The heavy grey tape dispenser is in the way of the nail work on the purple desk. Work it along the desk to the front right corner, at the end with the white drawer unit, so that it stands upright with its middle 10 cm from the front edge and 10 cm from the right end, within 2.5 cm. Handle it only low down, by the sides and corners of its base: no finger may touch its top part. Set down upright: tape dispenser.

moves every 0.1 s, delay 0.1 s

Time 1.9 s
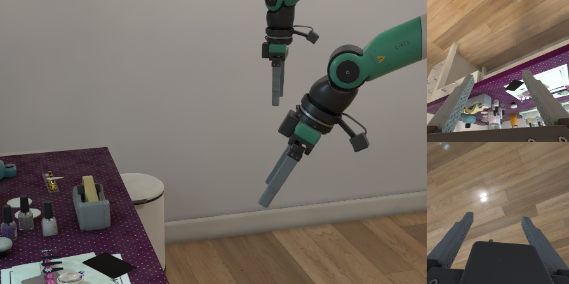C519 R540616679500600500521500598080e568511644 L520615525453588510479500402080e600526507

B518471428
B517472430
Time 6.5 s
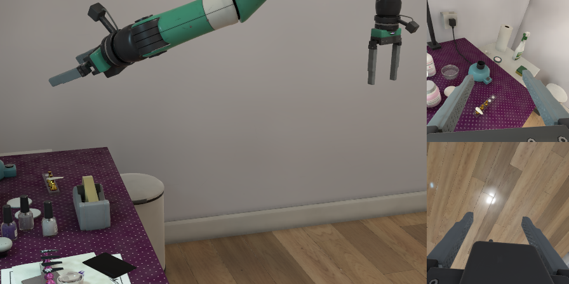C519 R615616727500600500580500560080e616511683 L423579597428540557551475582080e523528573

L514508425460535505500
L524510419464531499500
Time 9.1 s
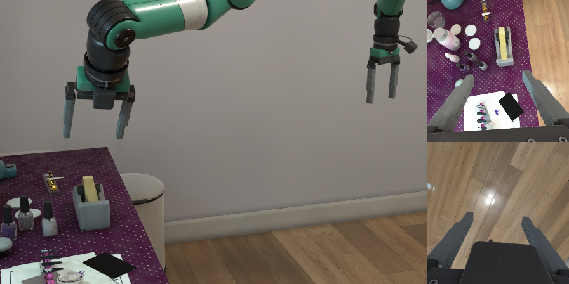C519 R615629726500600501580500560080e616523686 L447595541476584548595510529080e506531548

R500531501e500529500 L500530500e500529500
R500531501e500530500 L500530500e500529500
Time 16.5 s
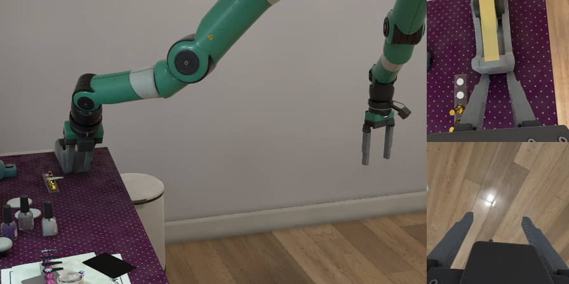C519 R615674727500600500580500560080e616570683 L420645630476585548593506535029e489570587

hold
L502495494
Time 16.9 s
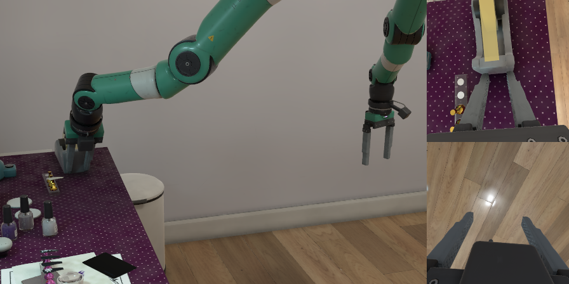C519 R615674727500600500580500560080e616570683 L420645630476584548593507535029e490571587

L512467469499500502540
L512458469499500502540
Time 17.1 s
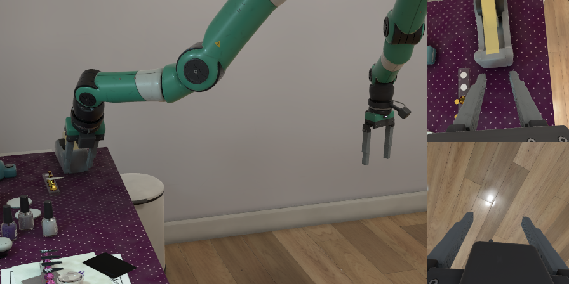C519 R615674727500600500580500560080e616570683 L422641626475584548593508535046e493574584

L511456472499500502527
L509462477
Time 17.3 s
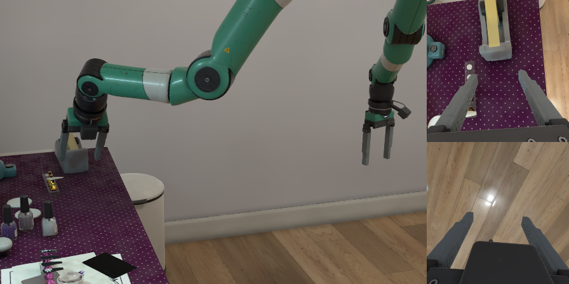C519 R615674727500600500580500560080e616570683 L424633621473584547593510536074e498577582

L506471484
L504483491
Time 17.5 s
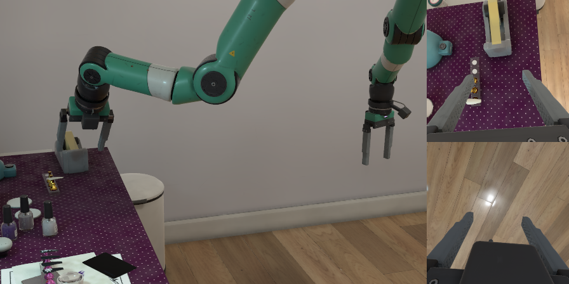C519 R615674727500600500580500560080e616570683 L425628618473584547593510536080e501579580

hold
hold
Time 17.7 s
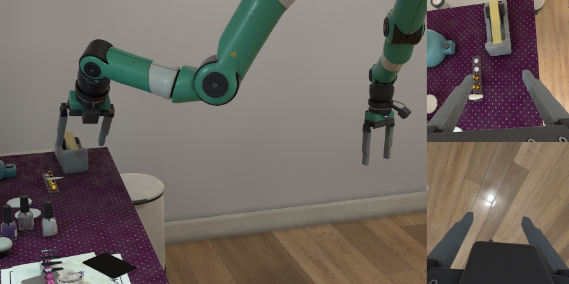C519 R615674727500600500580500560080e616570683 L426624616473584547593510536080e501579579

hold
hold
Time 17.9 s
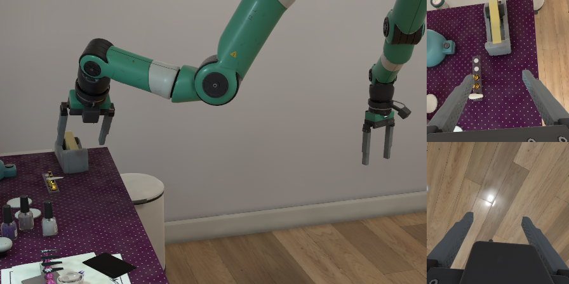C519 R615674727500600500580500560080e616570683 L426624615473584547593510536080e501579579

hold
hold
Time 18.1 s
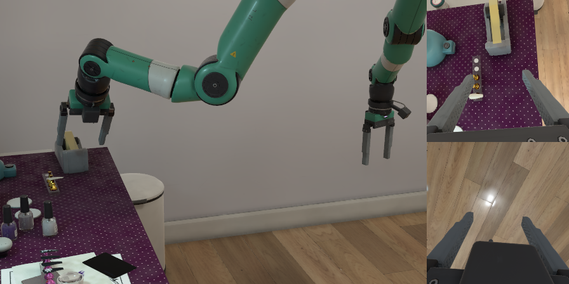C519 R615674727500600500580500560080e616570683 L426624615473584547593510536080e501579579

hold
hold
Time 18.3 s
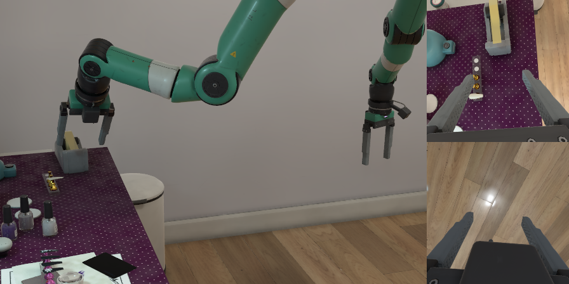C519 R615674727500600500580500560080e616570683 L426624615473584547593510536080e501579579

hold
hold
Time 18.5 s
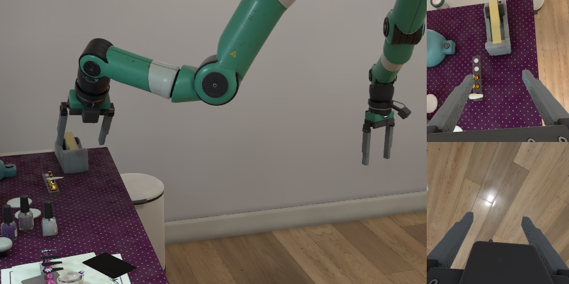C519 R615674727500600500580500560080e616570683 L426624615473584547593510536080e501579579

done
